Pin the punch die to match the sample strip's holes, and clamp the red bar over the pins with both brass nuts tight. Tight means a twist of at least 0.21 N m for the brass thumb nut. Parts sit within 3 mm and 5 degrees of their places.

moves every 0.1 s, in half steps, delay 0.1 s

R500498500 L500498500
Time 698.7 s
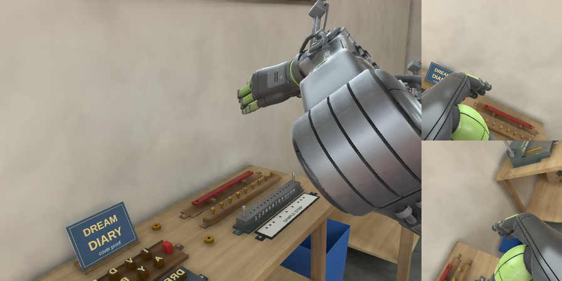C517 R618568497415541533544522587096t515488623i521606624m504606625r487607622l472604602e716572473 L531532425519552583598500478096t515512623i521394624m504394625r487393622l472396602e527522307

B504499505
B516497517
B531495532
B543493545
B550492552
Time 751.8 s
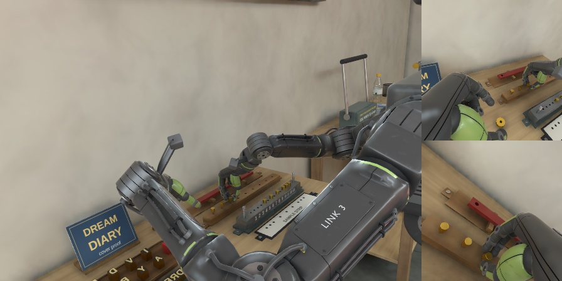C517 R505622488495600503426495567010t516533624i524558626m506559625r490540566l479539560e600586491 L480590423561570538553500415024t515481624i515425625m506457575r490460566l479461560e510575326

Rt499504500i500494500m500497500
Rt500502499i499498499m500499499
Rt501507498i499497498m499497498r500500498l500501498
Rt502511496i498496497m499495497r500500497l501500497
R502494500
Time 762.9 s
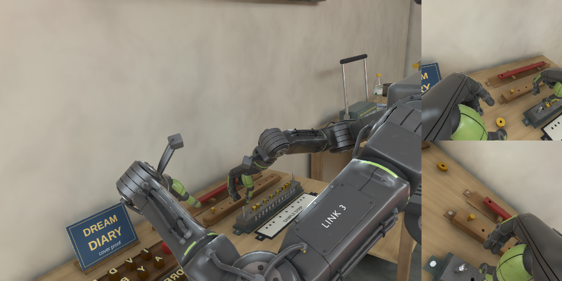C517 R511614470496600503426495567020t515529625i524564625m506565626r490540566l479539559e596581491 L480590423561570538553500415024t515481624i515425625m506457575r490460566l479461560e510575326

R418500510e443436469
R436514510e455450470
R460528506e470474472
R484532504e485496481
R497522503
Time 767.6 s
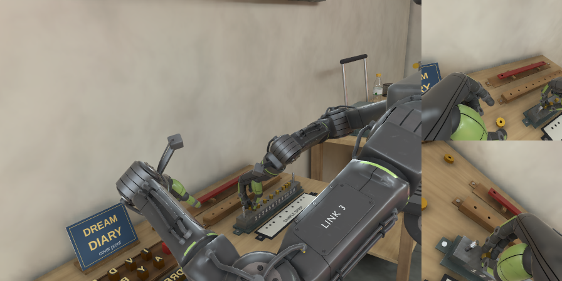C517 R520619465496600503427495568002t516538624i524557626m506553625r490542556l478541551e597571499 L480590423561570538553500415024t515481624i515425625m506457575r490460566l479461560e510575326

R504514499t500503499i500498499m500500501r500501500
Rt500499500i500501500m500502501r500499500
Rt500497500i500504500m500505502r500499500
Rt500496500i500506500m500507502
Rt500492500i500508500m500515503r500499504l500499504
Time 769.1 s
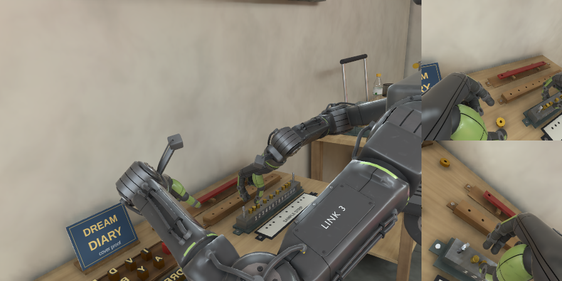C517 R521612468496600503427495568020t515529624i524564626m506564625r490540566l479539559e598569501 L480590423561570538553500415024t515481624i515425625m506457575r490460566l479461560e509575326

R539486575
R535498565
R527498549
R515498525
R506498507
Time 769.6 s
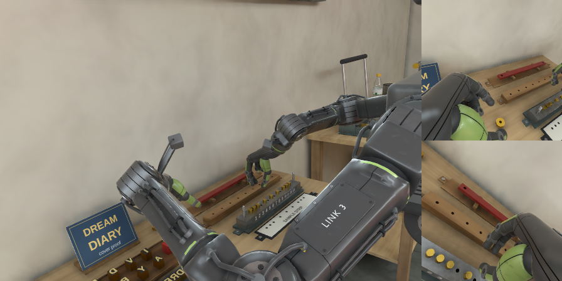C517 R529609483496600503426495568020t515529624i524564626m506564625r490540566l479539559e611565511 L481590423561570538553500415024t515481624i515425625m506457575r490460566l479461560e510575326

hold
hold
Ri500501500
Rt499496501i499506501m499497498
Rt499483502i497520502m499485486
Rt500469501i497531501m499479468
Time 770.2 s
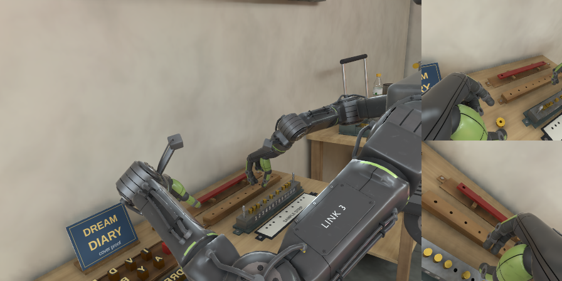C517 R529609484496600503426495568021t515529625i524565626m506564625r490540566l479539559e612565511 L480590423561570538553500415024t515481624i515425625m506457575r490460566l479461560e510575326

Rt500464498i494532498m500486460
Rt501473496i495523496m501494465
Ri494512497m501500481
Rm500499492
Rm500500497
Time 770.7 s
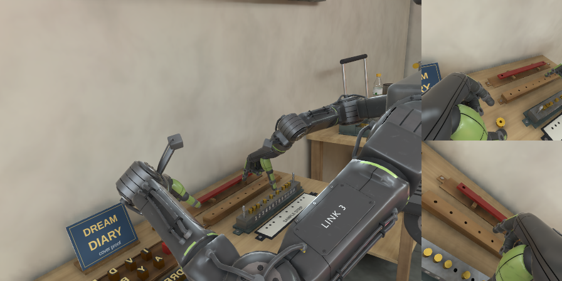C517 R529609484496600503427495568070t515489623i517604624m506544577r490540566l479539559e612565511 L480590423561570538553500415024t515481624i515425625m506457575r490460566l479461560e510575326

R503498503499500502500t500510501i500495501 L503498503t500501500i500499500
R501498522494500508500t500518501i500488501 L502504524500498500500
R503500547486500512500t500517501i500488501 L502512547500494500500
R505500571483500515500t500514500i500491499 L502518572500492500500
R506500583482500517500t500515500i500491499 L501522586500492500500
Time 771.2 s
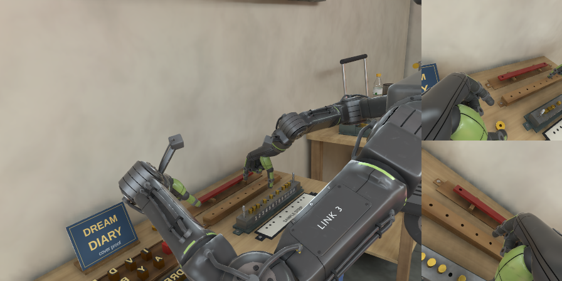C517 R529609486493600499427495568054t516500624i515596626m506544575r490540566l479539559e617566514 L480591426560570539554500416026t515481624i515425625m506457575r490460566l479461560e508577330

R505502587482500517500t500508500i500489500 L500524591500494500500
R505502585481500515500t500506500i500487500e555496515 L500524589500494500500
R503500584483500515500t500503500i500494500 L500524589500492502500
R503498586484500517500i500495500 L500524589500490502500
R505502585482500517500i500497500 L500524589500492500500
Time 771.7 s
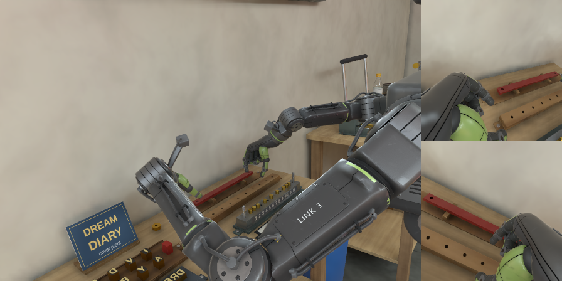C517 R529609510477595481427496568030t516516624i515578625m506544575r490540566l479539559e633566518 L479599452558569543560499420026t515481624i515425625m506457575r490460566l479461560e505584350

R505502585481500515500 L500524591500492502500
R504502583483500515500t500506499i500492499m500500498r500500498l500500498 L498524591500492502500
R504502581484500517500t500501500i500498500m500499500r499500500l501500500 L498526589500492502500
R504504581482500517500t500505500i500494500m500500499r500500499l500500499 L497526587500492500500
R503508580482500517500t500498501i500503501m500500501r500500501l500500501 L500532582500492500500
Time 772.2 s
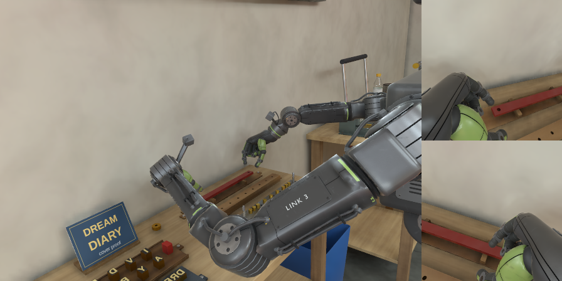C517 R528609533464587465427497569022t516520624i515572625m506544573r490540565l479539558e639567519 L479606477555570547565499424026t515481624i515425625m506457575r490460566l479461560e506587371

R502522564482500517500i500503500 L499546562500492502500
R502538543483500515500 L500558539500492502500
R503542520483500515500 L500552515500490500500
R503536503483500515500 L502540501500492500500
R503520495490500511500 L501520496
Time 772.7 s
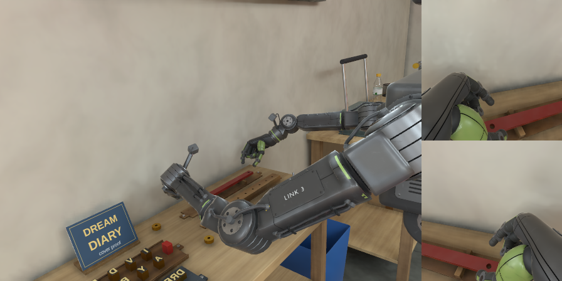C517 R528615549453575453428498569025t515519625i515575625m506544574r490540566l479539559e634575515 L478618492552570549570499428026t515481624i515425625m506457575r490460566l479461560e510589386

hold
R501496498
L501498498
hold
hold
R499496496
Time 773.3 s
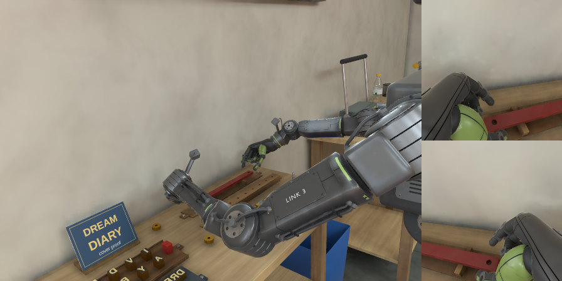C517 R528619549448569449428498569026t515519625i515575625m506544574r490540566l479539559e633578514 L478622492551570551572499430026t515481624i515425625m506457575r490460566l479461560e511590386

R499496494 L501498496
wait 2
R501496498 L501496498
hold
R501506498t500504499i500498500 L501506498t500497500i500503500
R502524500500498500500t500508499i500494500m500500498r500500499l500500499 L504524499t501489499i501510499m500500498r500500498l500500498
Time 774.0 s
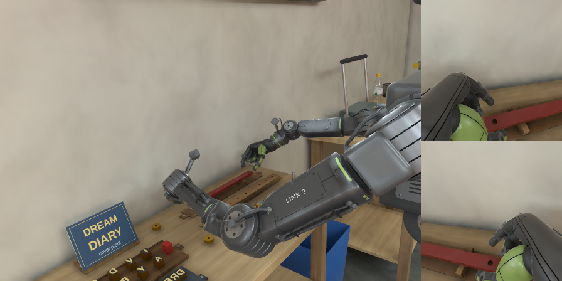C517 R528618548448569449428498569026t515519625i515575625m506544574r490540566l479539559e633578514 L478622492551570551572499430026t515481624i515425625m506457575r490460566l479461560e511590385

R501532498t500503500i500499500m501500500r500500501l501500500 L504532499500498500500t500496500i500504500m500500499r500500499l500500499
R501526498t500505499i500495499m500500499r500500499l500500499 L502526500t501488498i501512498m500500497r500500498l500500498
R503514497t500496500i500501500m500500501r500500501l500500501 L501514498t499505501i499496501m500500501r500500501l500500501
R503504497 L503504497
Lt499508501i499492501
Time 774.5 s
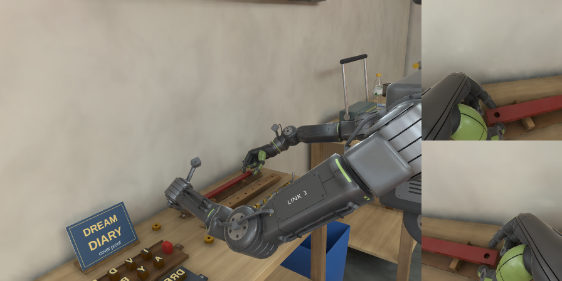C517 R528625549449569448428498569017t516525624i515571625m506543573r490540565l479539559e630581511 L478628492550570551572499431012t516472623i516434625m506457572r490460565l478461558e513592387

Li500497500
hold
Rt500504500i500496500 Lt500493500i500506500
Lt500494500
Ri500496500 Lt500494500
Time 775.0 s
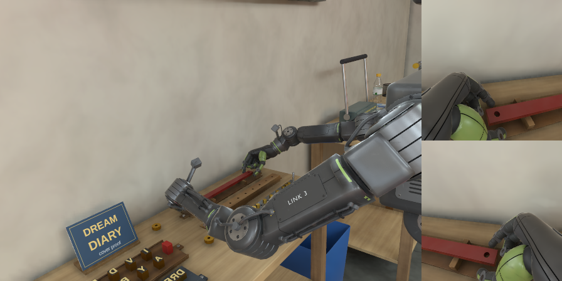C517 R528625549449569448428498569020t515522624i515571625m506543574r490540566l478539560e630581511 L478629492550570551572499431019t515477624i515429626m506457574r490460566l478461560e513592386

Rt500503500i500496500 Lt500495500i500506500
Rt499503500i499496500 Lt500496500i500506500
Ri499496500 Lt500496500i500506500
Rt500503500i500495500 Lt500498500i500501499
Rt500503501i500501500 Lt501494498i501508498m500500499r500500499
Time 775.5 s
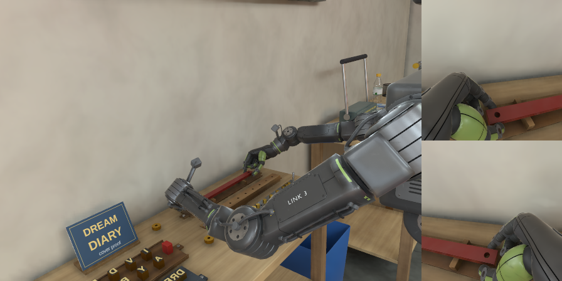C517 R528625549449569448428498569013t515527624i515566626m506543574r490540566l478539560e630581511 L478629492550570551572499431010t515471625i515435626m506457574r490460566l478461560e513592387

Ri500501500 Lt501487496i502514496m500500497r500500497l501500497
Rt500499500i500499500 Lt502483494i503519494
Rt501505498i501491498m500500499r500500499l501500499 Lm500500497r500500497
Rt501512496i502484496m500500497r500500497l501500497 Lt501483495m500500497r500500497l501499497
Rt502517495i503481494 Lm500500497
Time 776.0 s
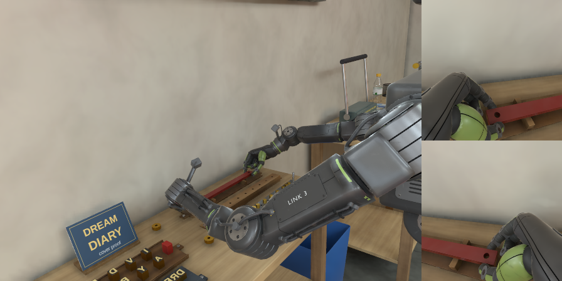C517 R528625549449569448428498569011t515528624i515565626m506544574r490540566l479539560e630581511 L478629492550570551572499431008t515470624i516437626m506457571r491460563l479461557e513592386

Rm500500497r500500497 Lm500500497r500500497
R501490498m500500497r500500497l501500497 L501490498m500500497r500500497l500500498
R501478498t501517495m500500497r500500497 L501478498
R501456498i502484495m500500497r500500497 L501458498502500501500t502483495m500500497r499499497l500500498
R503434497m500500497r500500497l500500498e517468520 L503436497
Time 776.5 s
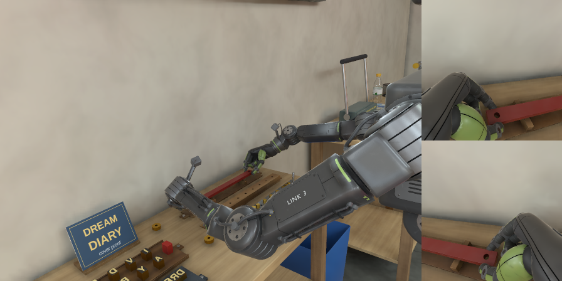C517 R528624549449569448427498569009t515528624i516562625m507544569r490540561l479539555e631581512 L478628492550570551572499431009t514470624i516437626m506456567r491460559l479460553e513592386

R515424486 L516428483e479486472
R537430466t503517495m500500497r500501497l500501498 L538432464m500499498r500499499l500499499
R559452446 L558454444
R570476435 L568476433
R575492428t502517495m500501498r499501499l500501499 L573492430m500499499r500498499l500499499
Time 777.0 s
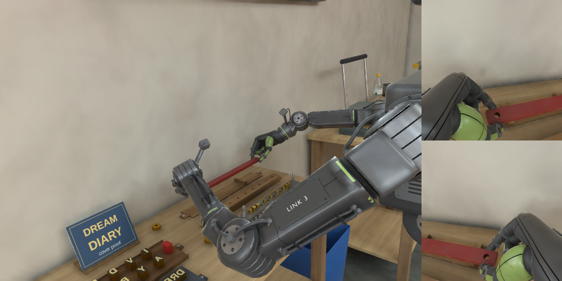C517 R537608540449569448428498569009t515529624i515562625m507544565r491540557l479540552e647573517 L487612484549570552573500431009t515470624i516437626m506455563r490459557l479459552e509591374

R575496428 L573496430501502498500
R573498430e581470494 L573496430
R573496428r500502499l500501499e576466491 L573496428
R566496434 L566498434
R558500444 L556500445
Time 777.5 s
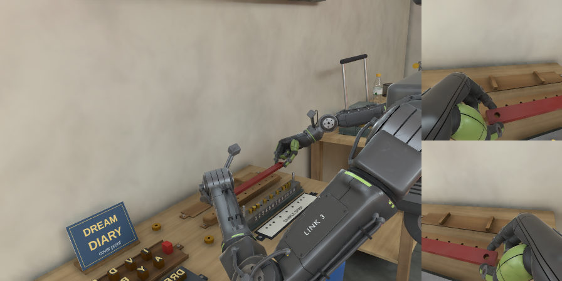C517 R555609523449568448428499569010t515529624i515562625m507545563r490541557l479541551e671566516 L505612467550569552573500431009t515470624i516437626m506455563r490457556l478458551e513596351

R541504459 L542504461
R525508475 L525508475
R511506487 L511508487
R504502493
hold
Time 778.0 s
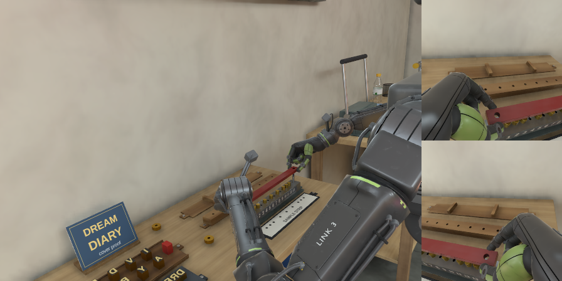C517 R565611513449568447427499569010t515529624i515562625m507545563r490543556l478542551e681563513 L514614458550569552573500431009t515470624i516437626m506455563r490457556l478458551e517597341

hold
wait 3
R500498500
hold
R501498498
hold
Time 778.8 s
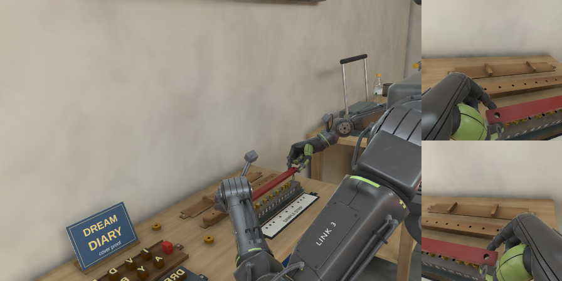C517 R565611514449568447427499569010t515529624i515562625m507545563r490543556l478542551e681563513 L514614458550569552572499431009t515470624i516437626m506455563r490457556l478458551e517597341

hold
R500500498 L500498498
R498504500 L498502500
R498510500 L498510500
R500512498 L500512498
L501508498
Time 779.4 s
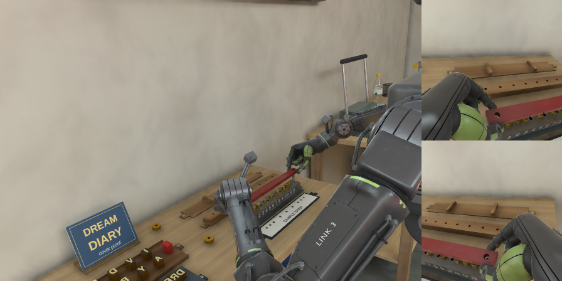C517 R564613514449568447427499569010t515529624i515562625m507545563r490543556l478542551e680564513 L514615458550569552572499431009t515470624i516437626m506455563r490457556l478458551e517597341

R501498498
R501496498502500500500
Lt503482494
hold
R501498498 L500498498
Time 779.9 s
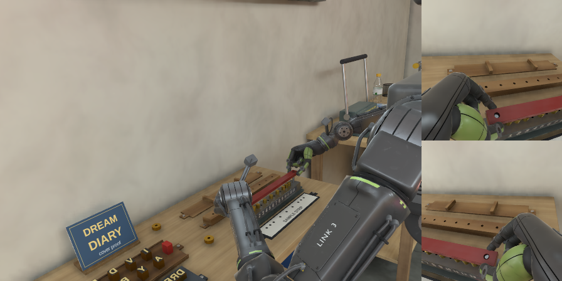C517 R564614514449569448427499569010t515529624i515562625m507545563r490543556l478542551e680564513 L514617458550569552572500431009t515470624i516437626m506455563r490457556l478458551e518597341

R501508498 L500508498
R501520498 L501520498
R501522498 L501522498
R499516496t502513496i502488496 L501518498t502487496i502513496
R499508496t501504499i501496499 Lt501496499i501505499
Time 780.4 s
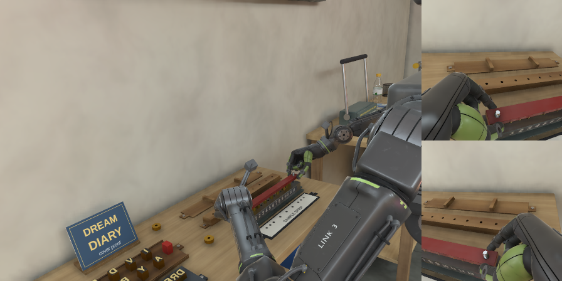C517 R564617514450569448427499569010t515529624i515562625m507545563r490543556l478542551e679566513 L514620458550569552572499431009t515470624i516436626m506455563r490457556l478458551e519598341

R501500498t500499500i500501500 Lt500501500i500499500
Rt500497500i500503500 Lt500503500i500497500
Rt500495500i500505500 Lt500505500i500495500
Rt500493500i500508500m500498503r500500503l500498504 Lt500507500i500494500m500501505r500502504l500502504
Rt500497500i500506500m500498507r500499504l500499503 L500500498t500504500m500502507r500501504l500501503
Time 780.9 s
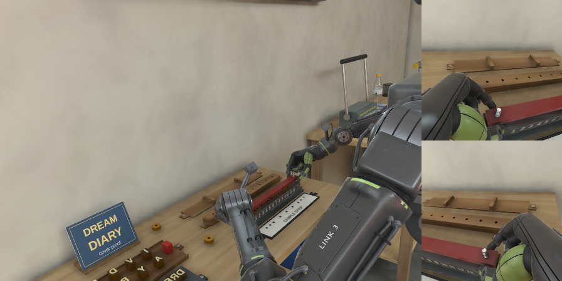C517 R564619514449569448427499569014t515526624i515566626m507545563r490543556l478542551e679567513 L514621458550569552572500431014t515473624i516433626m506455563r490457556l478458551e519599341

Ri500503500m500498508r500498507l501498506 Li499498500m500501508r500502507l501502506
R500496498m500500506r500499504l500500503 L500496498m500500506l500501503
R500484498m499501505r500501503l500500503 L501484498m500500505r500500504l500500503
R502468500r500500502l500500502 L501470498m500500502r500500502l500500502
R507454504 L496454493m500500502r500500502
